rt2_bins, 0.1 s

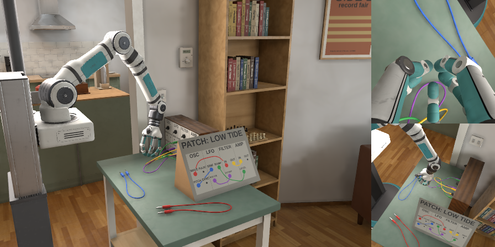R 483 117 146, -34 -16 -93, 2 98 -17, 22, tips 0 -14 147, 15 -5 146, 9 13 147, -16 22 147, -25 -8 147. Base. Camera -113 -1311 735, 48 83 -27, 86 -50 -1

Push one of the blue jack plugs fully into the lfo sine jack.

0 125 129 126 132 130 115 220 128 128 128 128 128 128 128 128 128 128 128 128 128 128 128 128 128 128
